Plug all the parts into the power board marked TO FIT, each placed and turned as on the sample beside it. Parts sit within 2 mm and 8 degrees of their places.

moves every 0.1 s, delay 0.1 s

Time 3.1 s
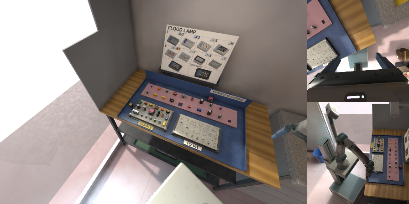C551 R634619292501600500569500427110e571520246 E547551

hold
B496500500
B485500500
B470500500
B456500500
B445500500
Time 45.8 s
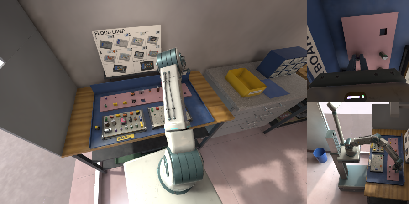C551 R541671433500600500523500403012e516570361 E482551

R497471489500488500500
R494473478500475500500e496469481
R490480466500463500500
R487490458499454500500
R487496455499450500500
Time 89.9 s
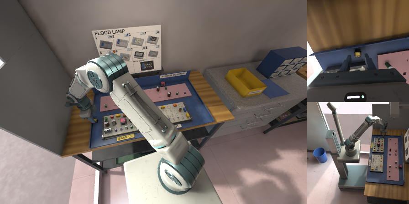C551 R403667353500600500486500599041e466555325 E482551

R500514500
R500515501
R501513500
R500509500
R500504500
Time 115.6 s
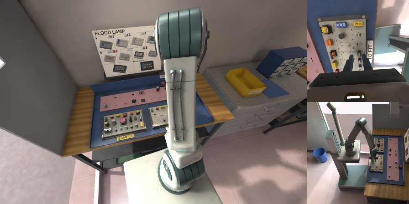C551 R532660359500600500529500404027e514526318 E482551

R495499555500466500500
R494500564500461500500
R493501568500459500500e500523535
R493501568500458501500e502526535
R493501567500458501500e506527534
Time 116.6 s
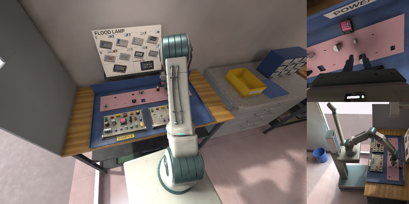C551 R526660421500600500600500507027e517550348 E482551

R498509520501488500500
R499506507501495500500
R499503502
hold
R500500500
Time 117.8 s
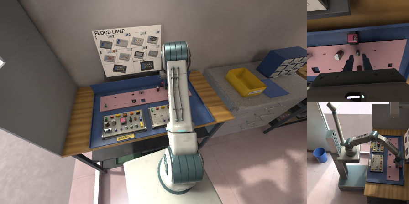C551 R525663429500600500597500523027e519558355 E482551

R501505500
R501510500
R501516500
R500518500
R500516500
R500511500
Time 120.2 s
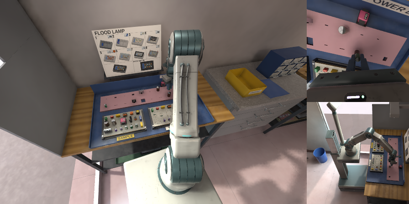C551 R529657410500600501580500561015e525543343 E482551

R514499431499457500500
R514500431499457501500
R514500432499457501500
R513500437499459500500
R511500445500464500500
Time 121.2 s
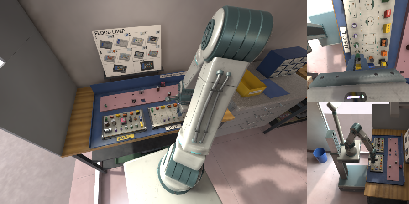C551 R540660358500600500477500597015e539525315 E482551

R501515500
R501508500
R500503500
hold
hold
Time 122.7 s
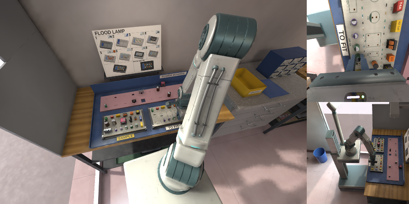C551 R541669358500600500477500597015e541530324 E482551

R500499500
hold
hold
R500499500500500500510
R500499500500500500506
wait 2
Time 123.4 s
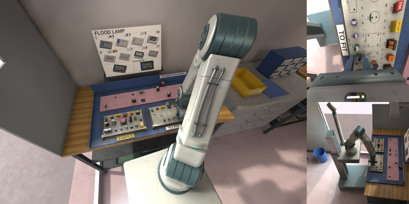C551 R541669358500600500477500597021e541530323 E482551

R500496500
R500490500
R499483500
R498479500
R489481502500503500506
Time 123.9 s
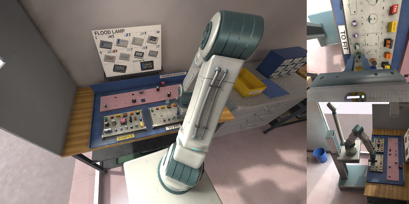C551 R541664358500600500477500597021e540528319 E482551

R476488505500509500500
R459496509500515500500
R445499512500519500500
R436500513500522500500
R433500513500524500500
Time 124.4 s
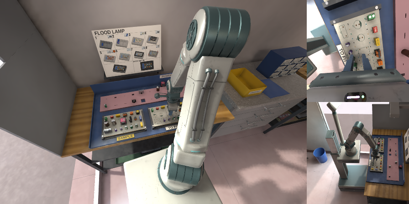C551 R522659361500600500499500600027e531525317 E482551

R433501513500524500500
R434500513500524500500
R434500513500524500500
R433500513500524500500
R433501513500524500500
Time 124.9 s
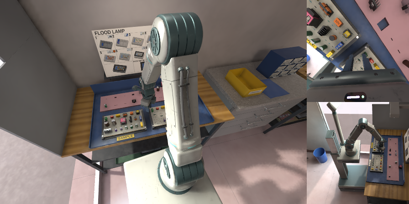C551 R488659368500600500540500592027e512529322 E482551

R433500514500524500500
R433500514500524500500
R434500514501524500500
R434501513501524500500
R434500513501523501500
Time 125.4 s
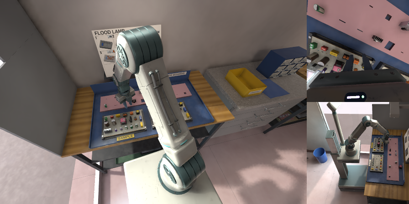C551 R454660375501600500574499567027e491537325 E482551

R434500514500523501500e458527501
R434501514500524500500e458531500
R438505512500522500500e461533502
R448510510501518500500
R464513507501513501500
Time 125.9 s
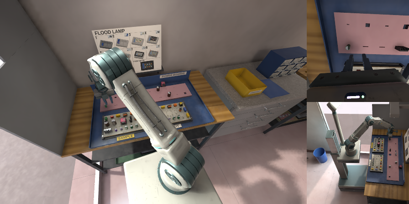C551 R421661381501600499595500532027e470552326 E482551

R481514504501507501500
R494510502500503501500
hold
R500500500500500500500
R500499500
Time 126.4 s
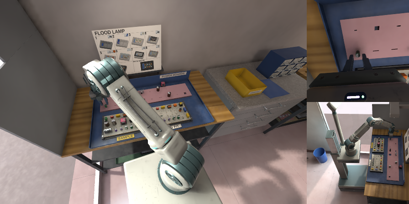C551 R414666382500600500597500523027e463560328 E482551

hold
R501502501
R501505500
R500510500
R500513500
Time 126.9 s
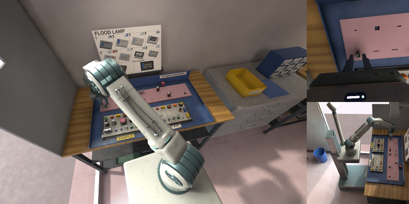C551 R414667382500600500597500523027e463561328 E482551

R500513500
R501510500
R500506500
hold
R500500500
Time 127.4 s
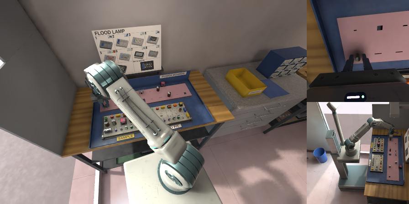C551 R414672382500600500597500523027e462564329 E482551

R500499500500500500474
hold
hold
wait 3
R501493500
R501485500
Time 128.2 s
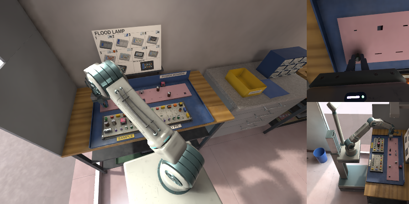C551 R413672382500600500597500523015e462564329 E482551

R506476499500501500500
R514471497500504500500
R530471495500510500500
R546476492500516500500
R559486490500520500500
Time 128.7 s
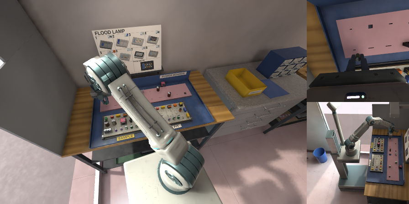C551 R419661381500600500599500517015e467554326 E482551

R564494489500521500500
R566499489500522499500
R566500488499523499500
R566500488499523499500
R567499488500522500500
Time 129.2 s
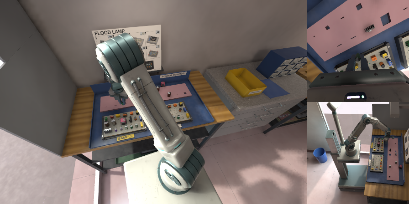C551 R451657376500600500598500480015e481539320 E482551

R567499488500522500500
R567499488500522500500
R566500489500522499500
R566500489500522499500
R566500488500522499500
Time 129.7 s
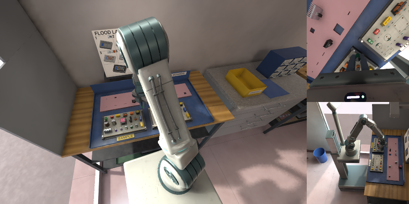C551 R485657370500600500582501443015e495530316 E482551

R566499488500522500500
R566500488499522500500
R566500488499522500500
R567500488500522499500
R565499489500522499500
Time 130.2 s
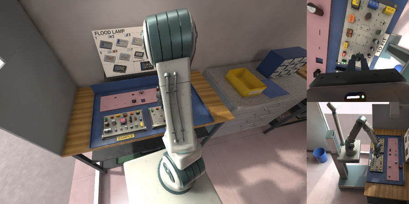C551 R519657364499600500554500416015e509526316 E482551

R559500490500520499500
R549501491500517500500
R532504494500511500500
R517509496500506500500
R506516499
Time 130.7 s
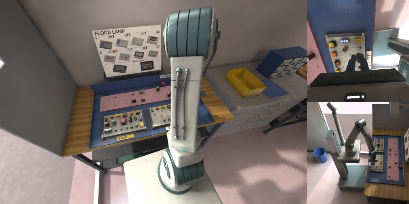C551 R546658360499600500525500403015e519526319 E482551

R502520500
R501518500
R500514500
R500508499
hold
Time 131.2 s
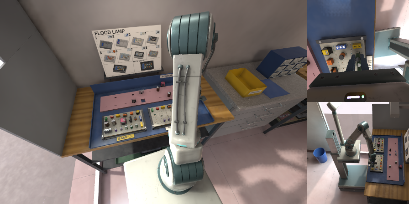C551 R548666359500600500523500403015e522530327 E482551

hold
hold
R500500501
R501501501
R501504500
R501506499
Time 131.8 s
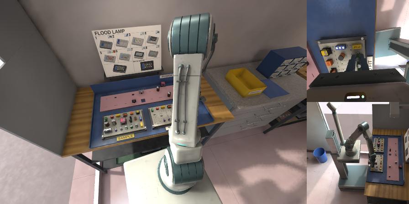C551 R548667360500600500523500403015e522531327 E482551

R500509499
R500509500
R500508500
R500506500
R500503500
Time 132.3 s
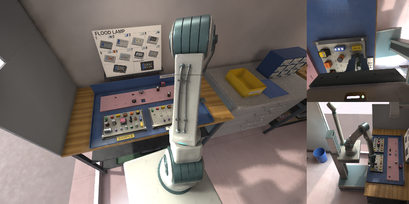C551 R548669360500600500523501403015e524532330 E482551

R500499500
hold
R500498500
hold
hold
R500500500
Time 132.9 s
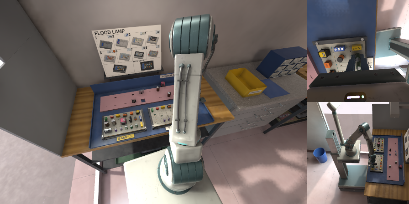C551 R548669359500600500523500403015e523532329 E482551

hold
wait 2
R500500500500500500510
R500500500500500500506
hold
hold
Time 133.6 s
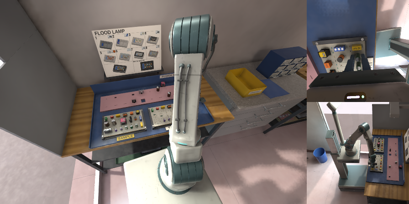C551 R548669359500600500523500403021e523532329 E482551

R500497500
R500490500
R499483500
R497479501500499500500
R491481504500495500521
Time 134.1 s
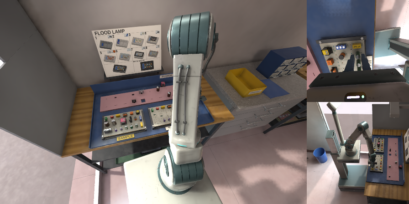C551 R548664359500600500523500403021e522530326 E482551

R477488510500487500500
R461495516500479500500
R446499522500472500500
R439500526500468500500
R435500527500466500500
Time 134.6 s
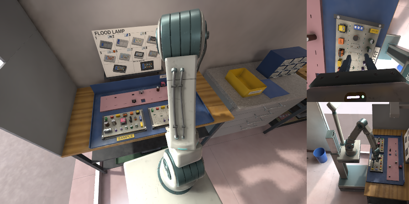C551 R530660367500600500554500416042e515528321 E482551

R435501527500466500500
R436500526500466500500
R436500526500466500500
R436500527500466501500
R436501527500466501500
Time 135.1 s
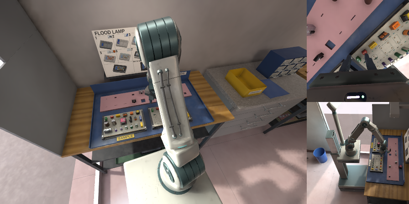C551 R497660380501600500592499461042e502532325 E482551

R436501527500466501500
R439502525500468500500
R447507521500472500500
R461511516500479501500
R478513509500488501500
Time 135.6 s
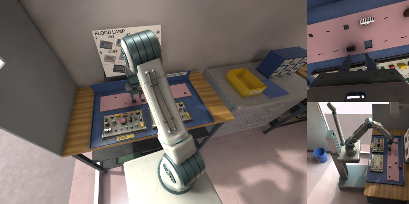C551 R467661392501600500599499516042e491542332 E482551

R491510504501495501500
hold
R500501500
hold
hold
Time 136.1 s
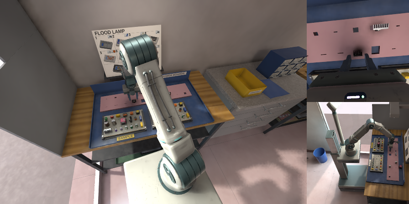C551 R463665394500600500597500523042e489546336 E482551

R500504501
R500508501
R500512501
R500514500
R500512499
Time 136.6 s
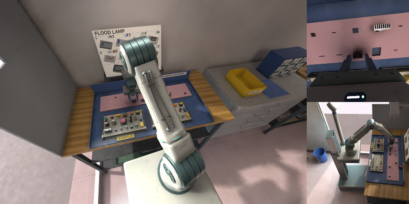C551 R463668394500600500597500523042e488548337 E482551

R500508500
R501504500
hold
hold
R500500500500500500460
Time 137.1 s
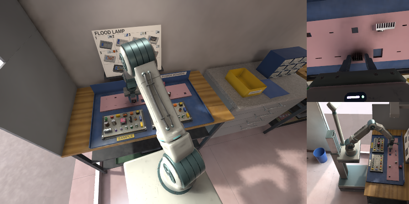C551 R463672394500600500597500523042e487550338 E482551

hold
hold
R500500500
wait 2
R500493500
R501485500
R505476498500503500500
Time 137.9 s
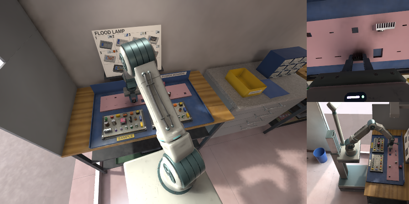C551 R463671394500600500597500523029e488549338 E482551

R511471496500507500500
R526472491499516500500
R542476487499525499500
R555486482500533499500
R560493480500536500500
